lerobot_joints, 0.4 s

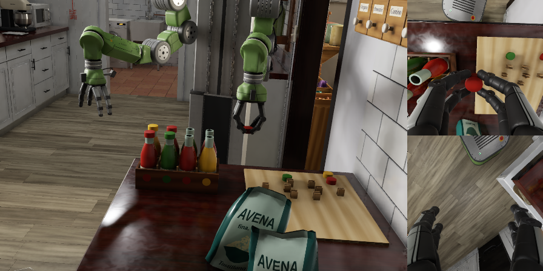R joints 24 -31 84 56 127 139 42, 418 -350 164, 0 0 -100, 49 87 0, 126, tips 18 -74 147, 18 74 147, -18 74 147, -18 -74 147. L joints 7 -13 67 62 109 160 27, 487 249 195, 0 0 -100, -25 97 0, 10, tips 19 11 146, 18 -15 147, -18 -15 146, -18 11 146. Torso joints 836. Base. Camera 1736 460 604, -91 -26 -33, -30 95 6
{"right_j1.pos": 24.3, "right_j2.pos": -31.2, "right_j3.pos": 83.5, "right_j4.pos": 56.1, "right_j5.pos": 127.0, "right_j6.pos": 138.6, "right_j7.pos": 42.1, "right_grip.pos": 100, "right_thumb_x.pos": 18.4, "right_thumb_y.pos": -73.9, "right_thumb_z.pos": 146.7, "right_index_x.pos": 18.4, "right_index_y.pos": 73.7, "right_index_z.pos": 146.7, "right_middle_x.pos": -18.4, "right_middle_y.pos": 73.7, "right_middle_z.pos": 146.7, "right_ring_x.pos": -18.4, "right_ring_y.pos": -73.7, "right_ring_z.pos": 146.7, "left_j1.pos": 7.1, "left_j2.pos": -12.6, "left_j3.pos": 67.4, "left_j4.pos": 62.3, "left_j5.pos": 108.9, "left_j6.pos": 160.3, "left_j7.pos": 26.7, "left_grip.pos": 8, "left_thumb_x.pos": 19.0, "left_thumb_y.pos": 10.9, "left_thumb_z.pos": 146.3, "left_index_x.pos": 18.4, "left_index_y.pos": -15.5, "left_index_z.pos": 146.5, "left_middle_x.pos": -18.4, "left_middle_y.pos": -15.3, "left_middle_z.pos": 146.0, "left_ring_x.pos": -18.4, "left_ring_y.pos": 10.9, "left_ring_z.pos": 146.3, "t1.pos": 835.9, "forward.pos": 0.0, "left.pos": 0.0, "turn_left.pos": 0.0}

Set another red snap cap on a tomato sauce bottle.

{"right_j1.pos": 24.4, "right_j2.pos": -31.2, "right_j3.pos": 83.6, "right_j4.pos": 56.0, "right_j5.pos": 127.1, "right_j6.pos": 138.6, "right_j7.pos": 42.0, "right_grip.pos": 100, "right_thumb_x.pos": 18.4, "right_thumb_y.pos": -73.8, "right_thumb_z.pos": 146.7, "right_index_x.pos": 18.4, "right_index_y.pos": 73.6, "right_index_z.pos": 146.7, "right_middle_x.pos": -18.4, "right_middle_y.pos": 73.6, "right_middle_z.pos": 146.7, "right_ring_x.pos": -18.4, "right_ring_y.pos": -73.6, "right_ring_z.pos": 146.7, "left_j1.pos": -3.5, "left_j2.pos": 2.0, "left_j3.pos": 62.1, "left_j4.pos": 54.0, "left_j5.pos": 106.0, "left_j6.pos": 163.9, "left_j7.pos": 34.1, "left_grip.pos": 0, "left_thumb_x.pos": 18.9, "left_thumb_y.pos": 9.1, "left_thumb_z.pos": 145.8, "left_index_x.pos": 18.4, "left_index_y.pos": -10.6, "left_index_z.pos": 144.9, "left_middle_x.pos": -18.4, "left_middle_y.pos": -11.9, "left_middle_z.pos": 144.7, "left_ring_x.pos": -18.4, "left_ring_y.pos": 6.6, "left_ring_z.pos": 145.1, "t1.pos": 835.9, "forward.pos": 0.0, "left.pos": 0.1, "turn_left.pos": 0.0}
